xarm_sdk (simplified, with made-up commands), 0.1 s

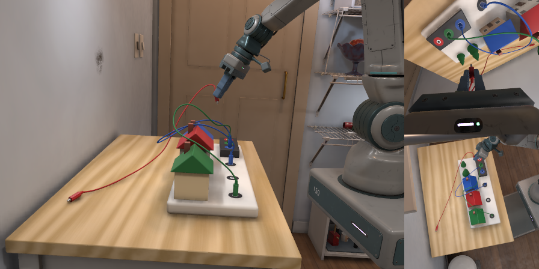R 409 -310 221, 47 -11 -88, 55 81 20, 11. Base. Camera 608 735 352, -14 -96 -24, -99 13 5
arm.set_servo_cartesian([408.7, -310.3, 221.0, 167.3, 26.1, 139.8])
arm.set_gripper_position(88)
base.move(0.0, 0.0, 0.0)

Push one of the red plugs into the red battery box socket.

arm.set_servo_cartesian([371.4, -344.0, 201.3, 170.7, 33.8, 146.6])
arm.set_gripper_position(0)
base.move(0.2, 0.0, 0.0)
